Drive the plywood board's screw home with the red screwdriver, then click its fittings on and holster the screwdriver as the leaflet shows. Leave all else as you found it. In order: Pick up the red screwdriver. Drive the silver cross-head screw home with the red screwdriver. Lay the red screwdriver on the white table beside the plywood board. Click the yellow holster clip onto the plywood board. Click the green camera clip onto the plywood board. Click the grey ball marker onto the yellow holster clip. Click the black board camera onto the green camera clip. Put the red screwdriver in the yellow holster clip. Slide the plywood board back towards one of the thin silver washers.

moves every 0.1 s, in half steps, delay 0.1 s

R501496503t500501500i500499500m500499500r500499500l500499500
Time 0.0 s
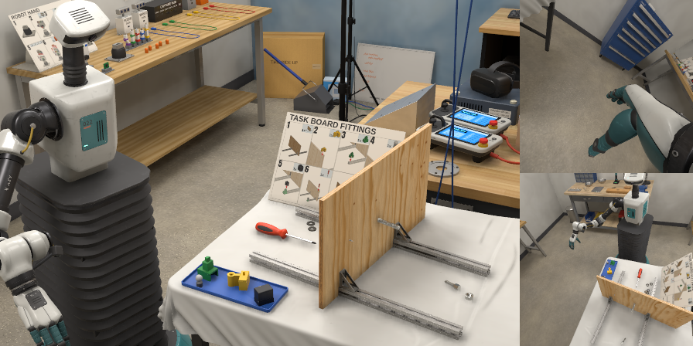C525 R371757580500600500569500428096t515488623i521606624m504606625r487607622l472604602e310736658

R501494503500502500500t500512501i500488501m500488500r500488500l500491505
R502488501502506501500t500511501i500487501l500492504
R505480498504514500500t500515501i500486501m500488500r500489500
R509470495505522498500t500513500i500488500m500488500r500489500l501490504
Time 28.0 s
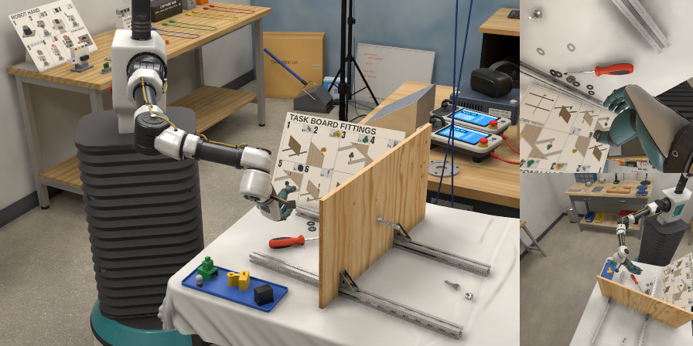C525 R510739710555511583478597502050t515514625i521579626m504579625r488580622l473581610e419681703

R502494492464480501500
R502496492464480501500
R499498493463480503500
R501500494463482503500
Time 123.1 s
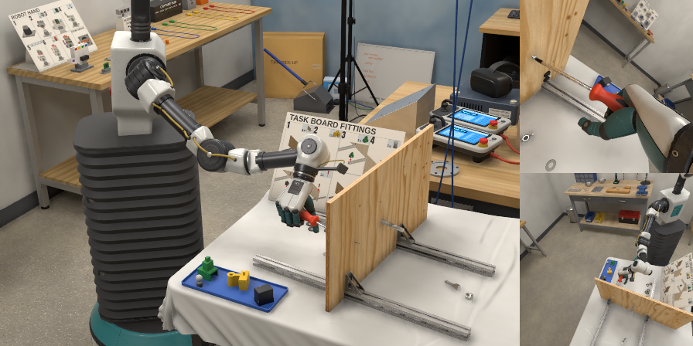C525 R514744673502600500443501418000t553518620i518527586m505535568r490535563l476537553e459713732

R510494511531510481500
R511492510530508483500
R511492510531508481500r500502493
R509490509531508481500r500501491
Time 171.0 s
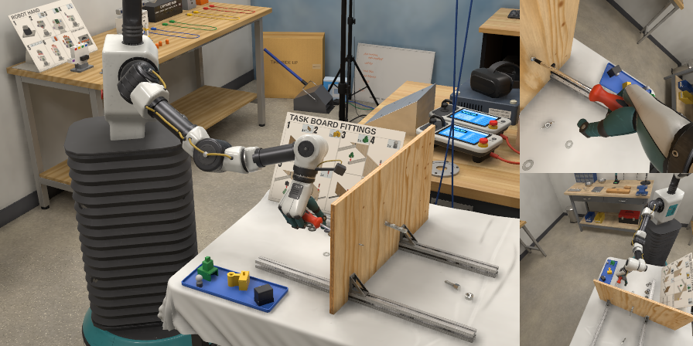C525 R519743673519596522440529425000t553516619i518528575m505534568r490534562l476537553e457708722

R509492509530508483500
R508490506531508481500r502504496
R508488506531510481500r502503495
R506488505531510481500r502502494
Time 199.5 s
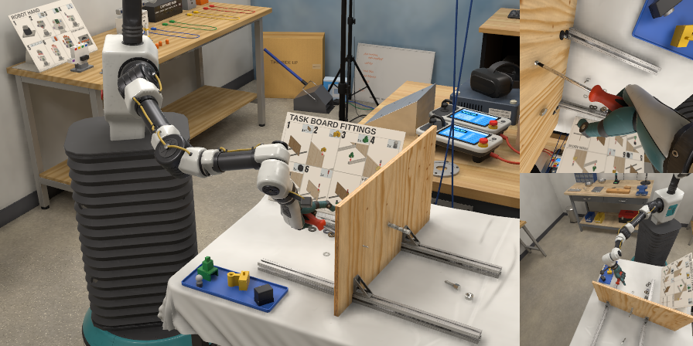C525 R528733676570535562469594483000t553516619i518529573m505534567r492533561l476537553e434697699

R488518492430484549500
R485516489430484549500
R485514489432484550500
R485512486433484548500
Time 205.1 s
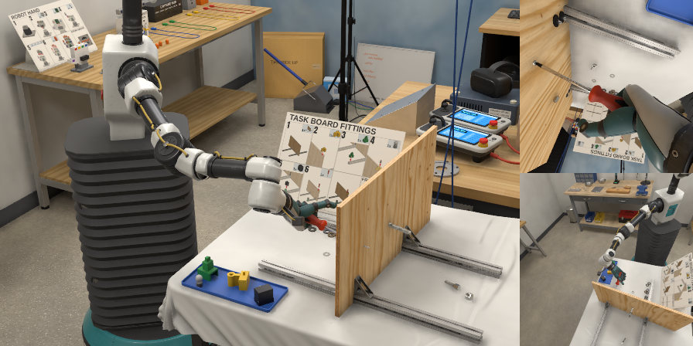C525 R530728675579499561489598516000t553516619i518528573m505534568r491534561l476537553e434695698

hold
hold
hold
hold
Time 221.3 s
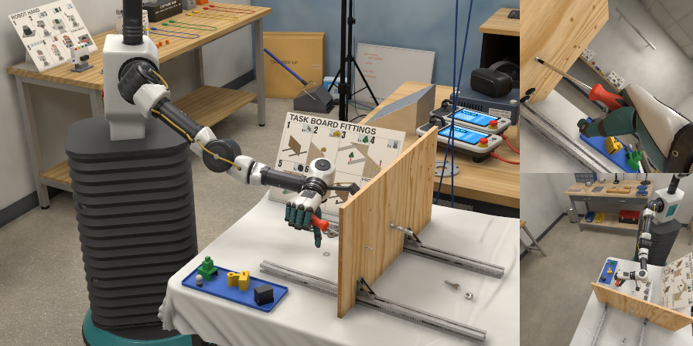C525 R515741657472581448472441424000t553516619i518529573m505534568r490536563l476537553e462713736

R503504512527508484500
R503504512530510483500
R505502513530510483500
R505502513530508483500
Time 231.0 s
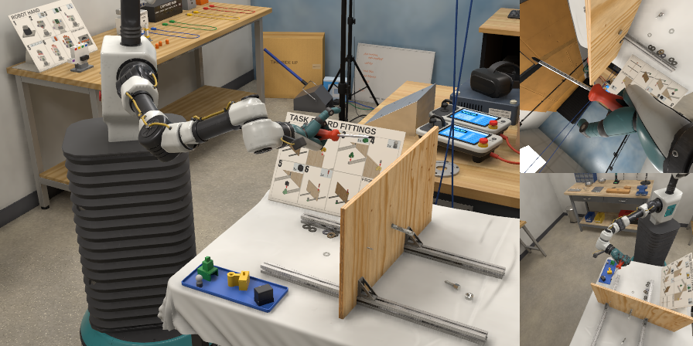C525 R536665677566457561539590521000t553516619i518528573m505534567r490536563l476537553e427679689

B486480508
R494496504 B485477508
R494496504 B483474509
B481472510
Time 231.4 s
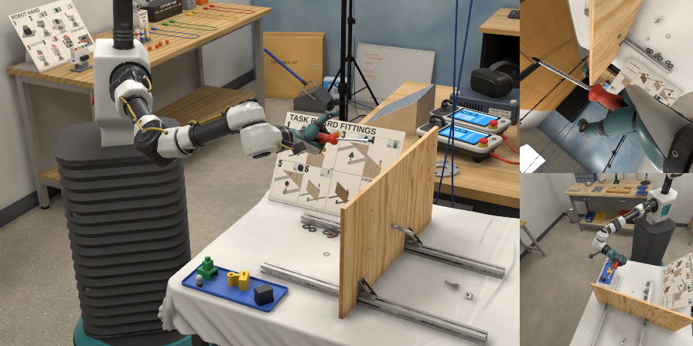C525 R534665671565457563539590522000t553516619i518528573m505534567r490536563l476537553e425679682

B480469511
B479468512
B477465513
B476464513
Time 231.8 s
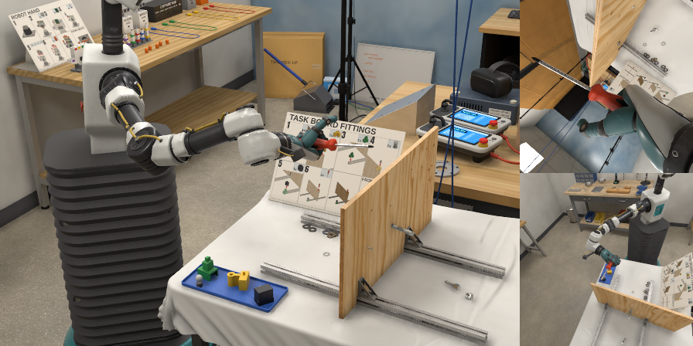C525 R532665663563457565538590523000t553516619i518528573m505534567r490536563l476537553e422679670

B476463513
B475461514
B474460515
B474461514
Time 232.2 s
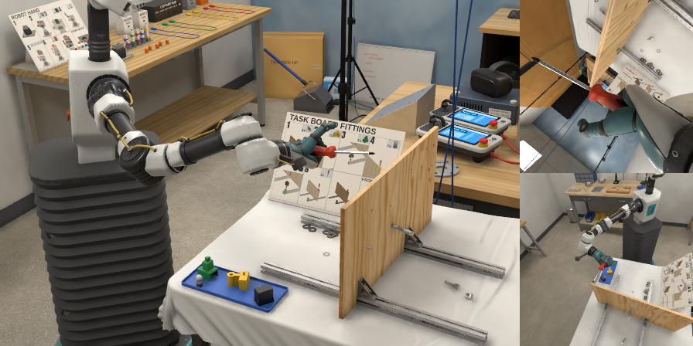C525 R530665652560457567537590524000t553516619i518528573m505534567r490536563l476537553e420679655

B474461514
B474460514
B474460515
B475462514
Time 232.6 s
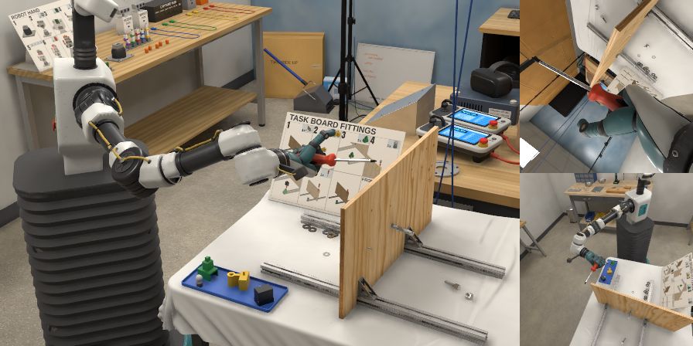C525 R528665640557457570536590526000t553516619i518528573m505534567r490536563l476537553e418679639

B476462514
B476463513
B477465513
B478467512
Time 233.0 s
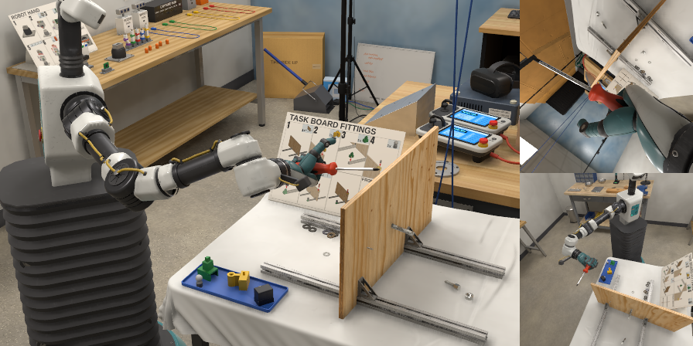C525 R527665629555457572535590527000t553516619i518528573m505534567r490536563l476537553e417679623

B479468511
B480470510
B482473510
B484476509
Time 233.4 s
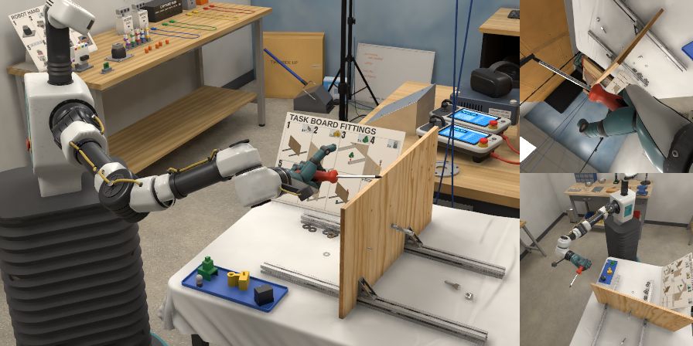C525 R525665619552457574534590528000t553516619i518528573m505534567r490536563l476537553e416679610

B486478508
B488481507
B489484506
B491488505
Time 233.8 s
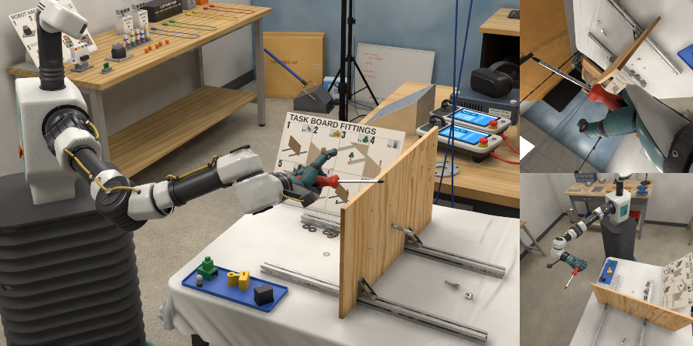C525 R525665614551457575534590529000t553516619i518528573m505534567r490536563l476537553e416679601

B494491503
B496493502
hold
hold
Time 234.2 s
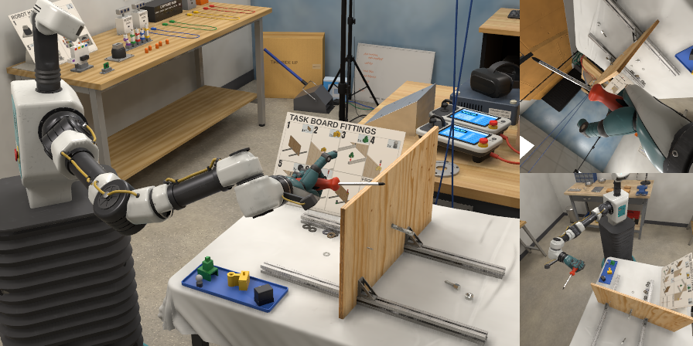C525 R525665611550457575533590529000t553516619i518528573m505534567r490536563l476537553e416679597

hold
hold
hold
hold
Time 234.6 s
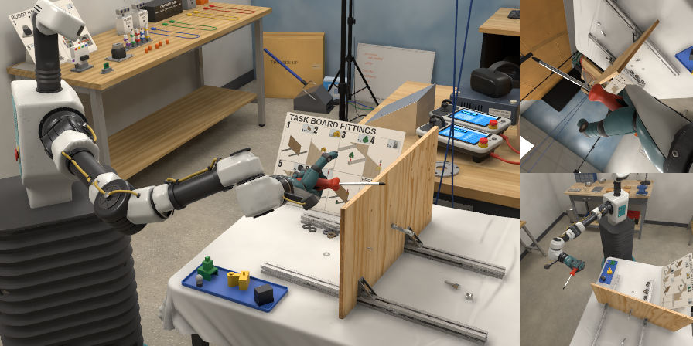C525 R525665611550457575533590529000t553516619i518528573m505534567r490536563l476537553e416679597

R494502508496498498500
R492510516492494494500
R488524530483490490500
R485534541476486486500
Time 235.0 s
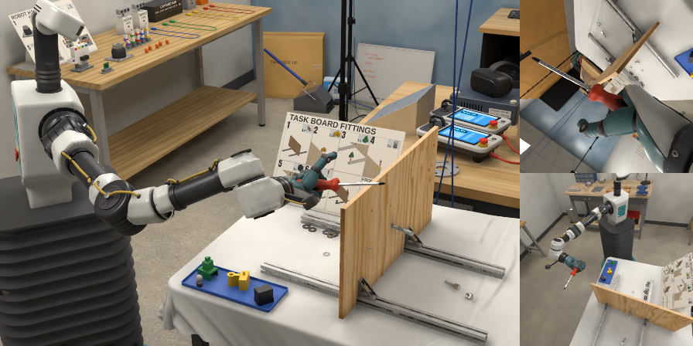C525 R525667613547458578534590527000t553516619i518528573m505534567r490536563l476537553e416679597

R483544550470482484500
R481546553467480480500
R481550553467480480500
R482548556467480480500
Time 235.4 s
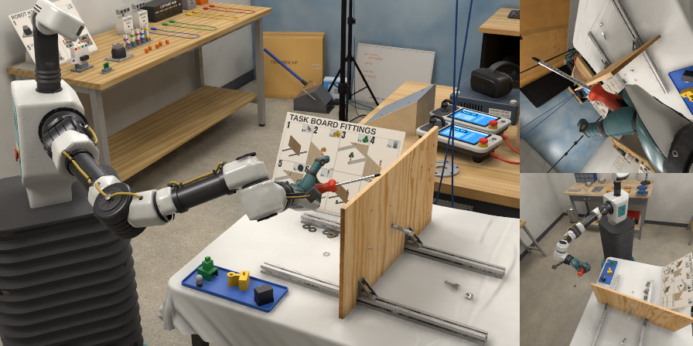C525 R522676622534469589542589515000t553516619i518528573m505534567r490536563l476537553e416681597

R482548556467480480500
R481548558466480479500
R482548556466480479500
R482548556465480481500
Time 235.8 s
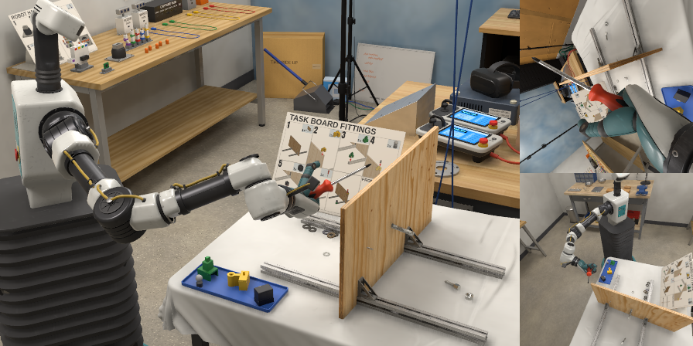C525 R519687632518486597553585502000t553516619i518528573m505534567r490536563l476537553e415684597

R482546556467480480500
R481548558467480480500
R481548558467480480500
R481548558467480482500
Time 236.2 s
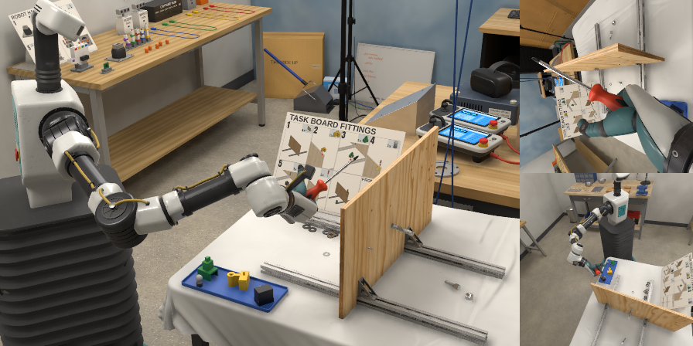C525 R515697643504505600564577493000t553516619i518528573m505534567r490536563l476537553e415688597

R482546556467482480500
R481546558467480480500
R483546558467480480500
R483546558467480480500
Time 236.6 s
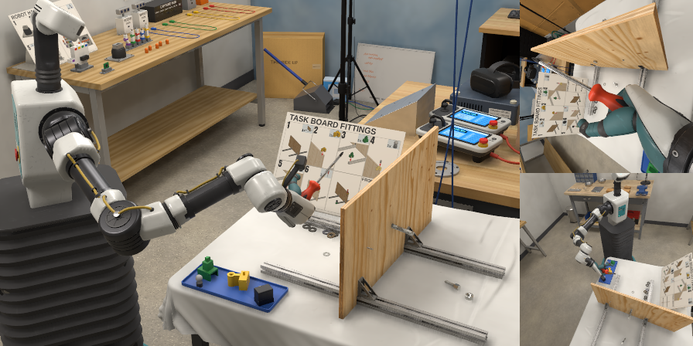C525 R512708653494527596574566487000t553516619i518528573m505534567r490536563l476537553e415694600

R483546558467482480500
R481548559467480480500
R481546559467480480500
R482546560467480480500
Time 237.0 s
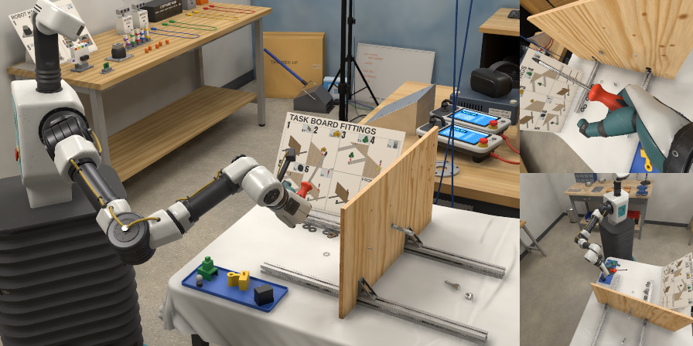C525 R509718664486547587584552485000t553516619i518528573m505534567r490536563l476537553e417704606

R482548562466480479500
R482548562467480480500
R480550561467480480500
R480548561467480480500
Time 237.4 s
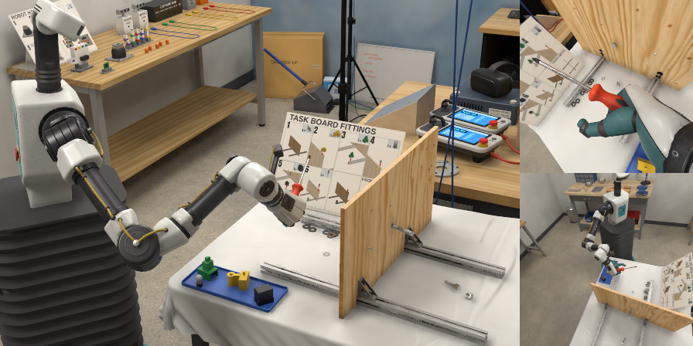C525 R506729674483566573592538487000t553516619i518528573m505534567r490536563l476537553e418718617

R480550561466480479500
R480548561466480479500
R479550563467480480500
R479550563467480480500
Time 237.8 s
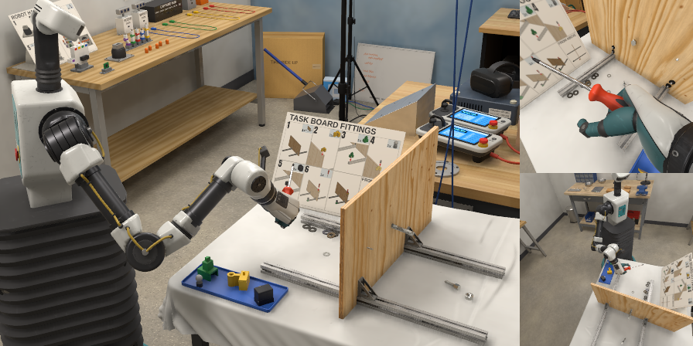C525 R502739685485582555597523493000t553516619i518528573m505534567r490536563l476537553e418732636

R480550561467480480500
R480552561466480479500
R481550559467480480500
R479552559469482481500
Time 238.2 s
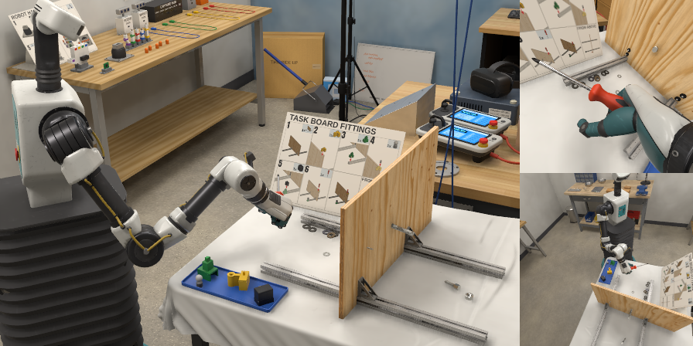C525 R499749694490592537599511501000t553516619i518528573m505534567r490536563l476537553e412742659

R483548550474484485500
R486546538479488488500
R492540521486494491500
R494540508
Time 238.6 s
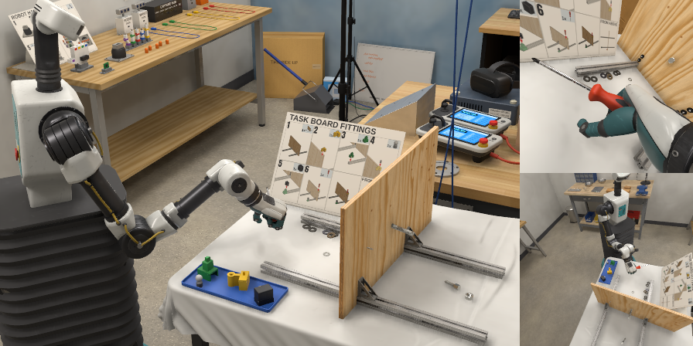C525 R497760704497598519599501511000t553516619i518528573m505534567r490536563l476537553e404746677

R496536503
R497530501
R497522501
R497514501
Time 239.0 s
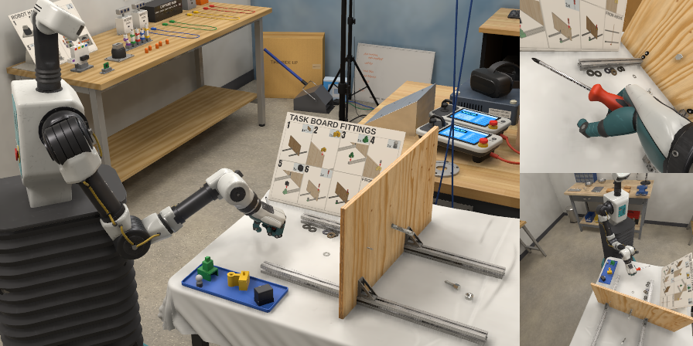C525 R496767704498599517599500511000t553516619i518528573m505534567r490536563l476537553e400747678

hold
hold
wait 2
R499496502500498500500
Rm500501498r500501498
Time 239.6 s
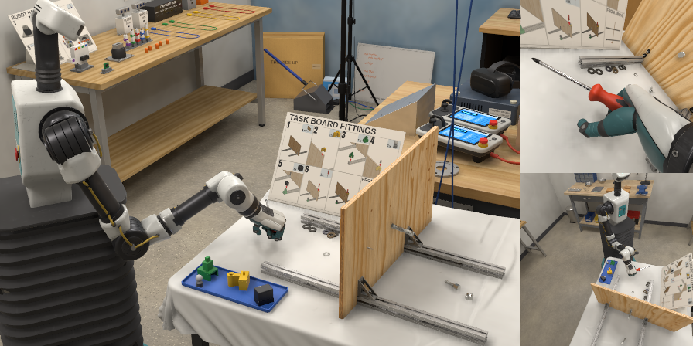C525 R496769704498599517599500511000t553516619i518528573m505534567r490536563l476537553e399748678

Rm500500499r500500499
Rt500498500i500501501m500501501r500501501l499500501
Rt500501500
Rt499504500
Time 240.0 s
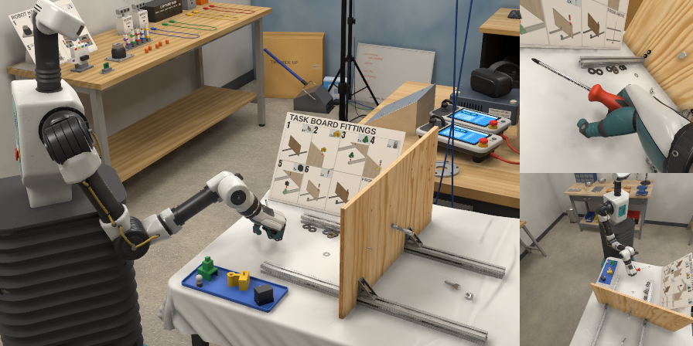C525 R496769704498599517599500512000t553516619i518528573m505533568r490535564l476537553e399747678

Rt497506500i501501504m500501502r500501502l501500502
Rt483501504i503520537m499519537r499511534l502505535
Rt477496505i504547549m499535550r497534551l500534554
Rt473494504i502549541m499546546r498544547l497548548
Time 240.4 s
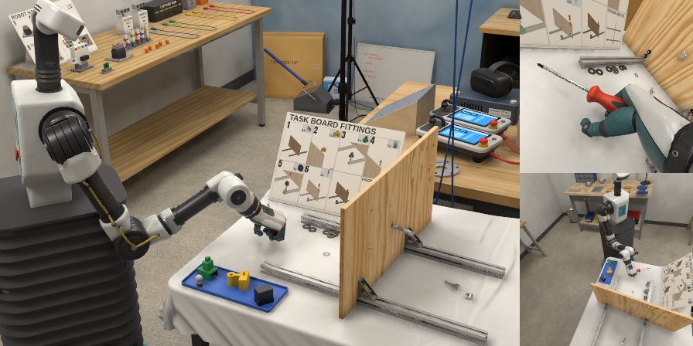C525 R496769704498599517599500512000t548520620i519531583m506535578r490535573l477534560e399747678

Rt483495502i502545517m499527519r499530522l498531522
Rt490497501i499515503m500511505r499511505l500513503
Rt494498500i499500500m500502501r500503501l500503501
Rt495498500i499494500m500505503r500506502l499507500
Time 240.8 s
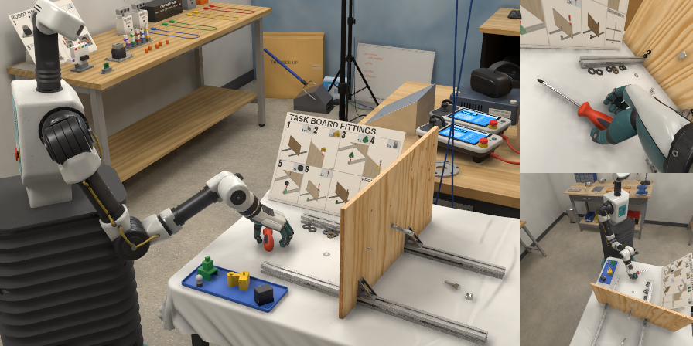C525 R496769704498598517599500512051t522513625i522585625m504574622r488574619l475573609e399747678

Rt495498499i500498500m500506502r500507502l499508500
Rr500506502l499507500
Ri500502500m500503500l499505500
R500498500t499500500r500502500l499503500
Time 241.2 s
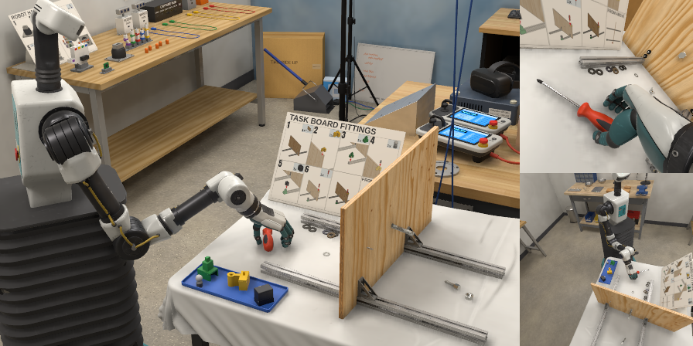C525 R496769704498598517599500512054t516511624i521581625m504581625r488581621l473583609e399747678

Rt499500500r500501500
Ri500501500
Rm500501501
hold
R497494501
R497488501
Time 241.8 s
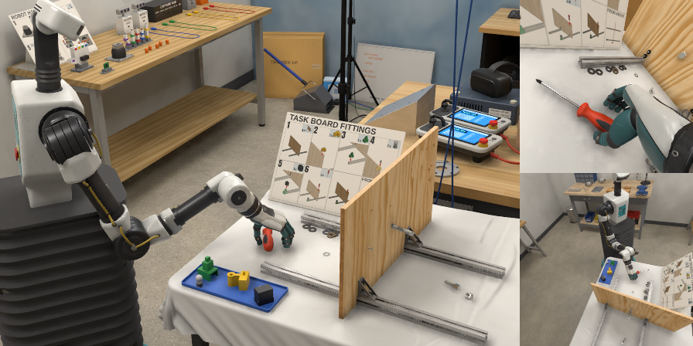C525 R497769704498598517599500512056t515511624i521582625m504582625r488583622l472585609e400747678

R497476501
R500456500
R500440500
R500430500
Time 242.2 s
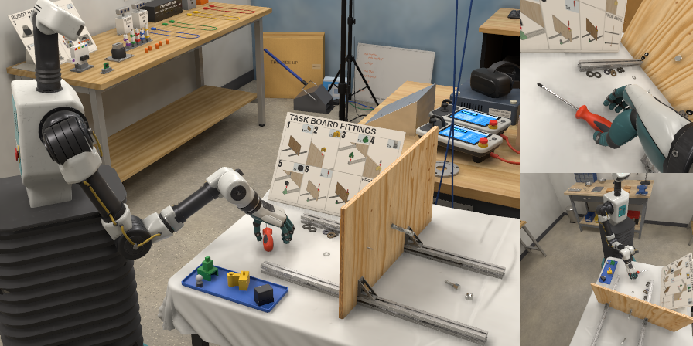C525 R497764704498598517599500512056t515511624i521582625m504583626r488583622l472585609e401747678

R497430501
R497444501
R497460501
R497480501
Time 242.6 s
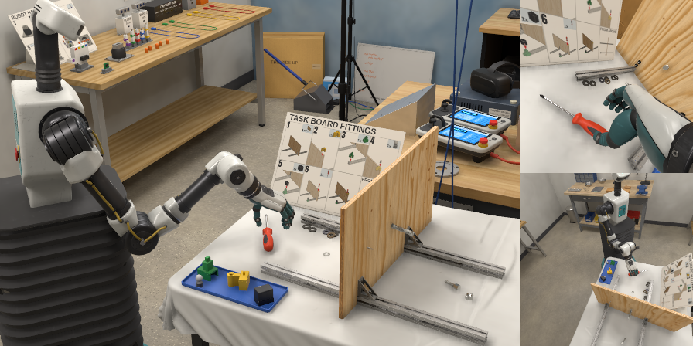C525 R497753704498598517599500512056t515511624i521582625m504583626r488583622l472585609e405745680

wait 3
Rt500499500i500502501
Rt500494501i500507501m500504500r500494499l500499500
Rt500486501i501514501m501512501r501473488l502482499
Rt500480499i502519499m502519500r502461468l506462485
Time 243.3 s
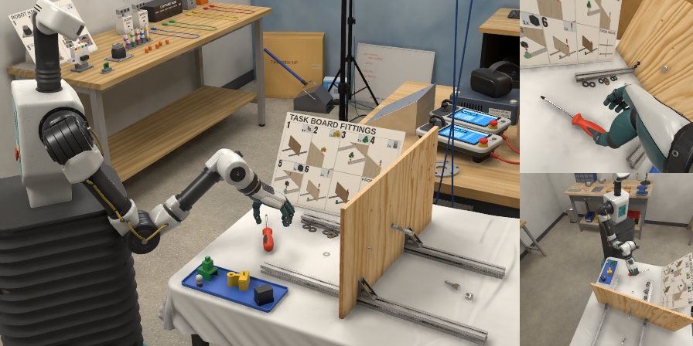C525 R497751704498598517599500512059t515510624i521585626m504583626r488582621l472585609e406744680

Rt500483498i502514499m502519500r502465454l506456460
Rt500489498i502510498m501513499r501483458l503473455
Rr501496475l501492466
Rl501500489
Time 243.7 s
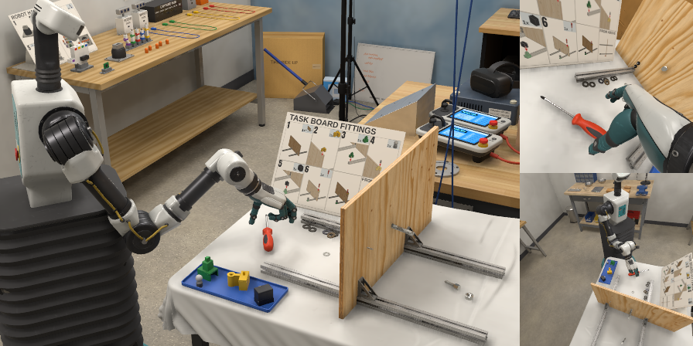C525 R497751704498598517599500512096t515489623i523604625m506604626r490540577l478538574e406744680

Rl500500495
R497492501r500500499l501500498
R497482501501500498500e500486496
R499468502e500472496
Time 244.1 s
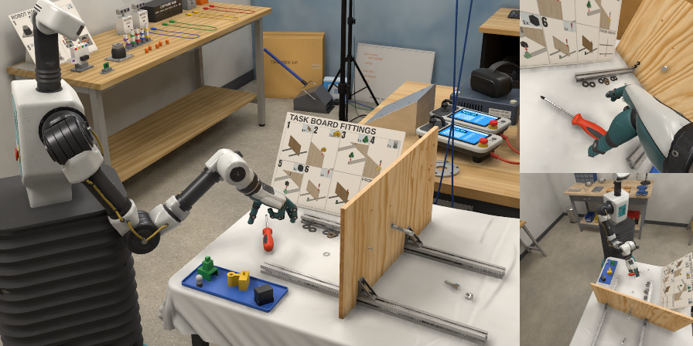C525 R497751704498598517599500512096t515488623i524606624m506606625r490540567l478538561e406744680

R499452502e498454495
R497444501e502446496
R497438501e502442496
R497440501e502442496
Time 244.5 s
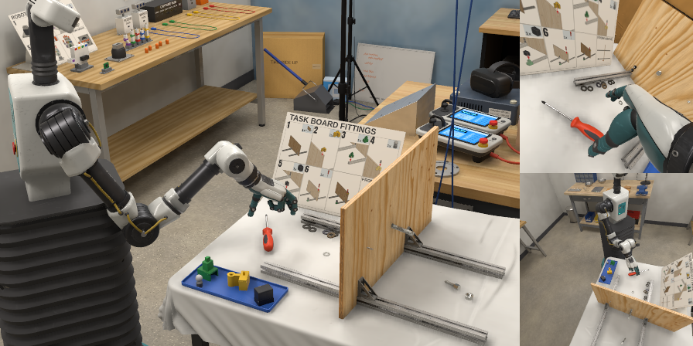C525 R497743704499598518599499512096t515488623i524606624m506606625r490540566l479539560e406737680

R497446501e500444496
R497450501e497448496
R497452501e497450496
R497454501e497450496
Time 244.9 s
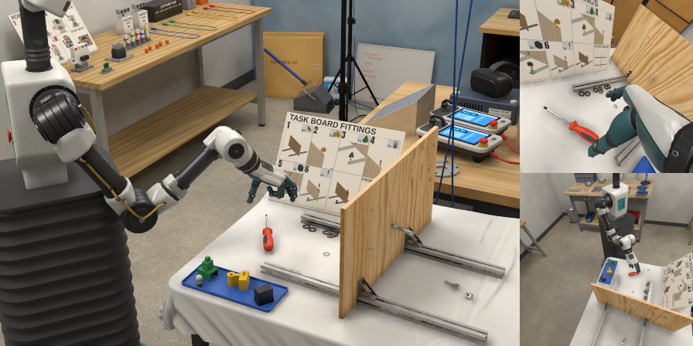C525 R497733704498598518599499512096t515488623i524606624m506606625r490540566l479539560e406727680

R497454501e497450496
R497454501e497450496
R497452501e497450496
R497452501e497450496
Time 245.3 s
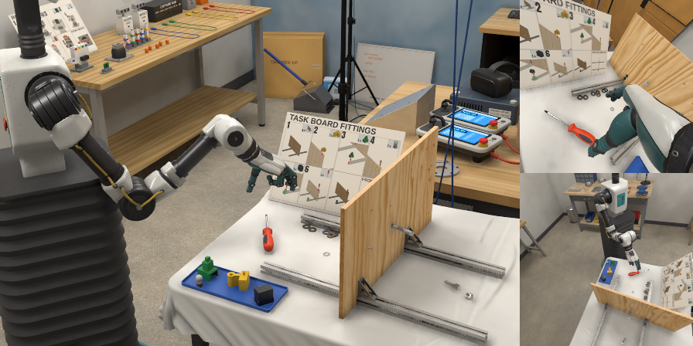C525 R497724704498598518599499512096t515488623i524606624m506606625r490540566l479539560e406717680

R497454501e497450496
R497452501e499450497
R497454501e499450497
R497460501e497452496
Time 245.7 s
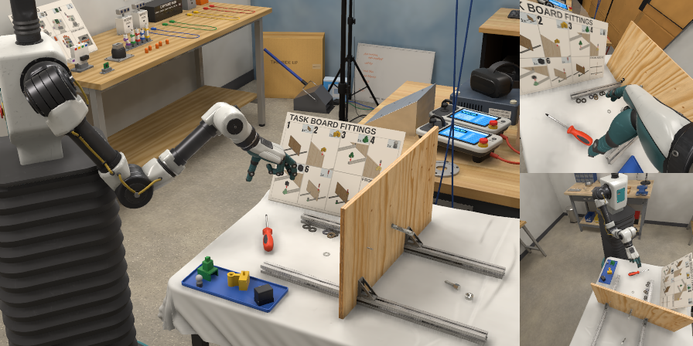C525 R497716704498598518599499512096t515488623i524606624m506606625r490540566l479539560e405708680

R496470503e494458495
hold
R497492501500500500500
hold
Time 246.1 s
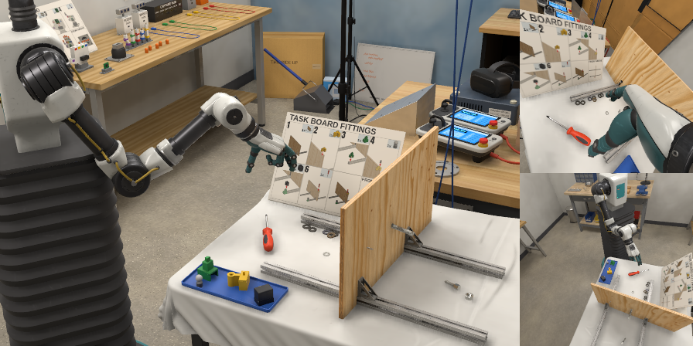C525 R497710704498598518599499512096t515488623i524606624m506606625r490540566l479539560e404700679

hold
hold
hold
R494500495t500514501i500491501m500491500
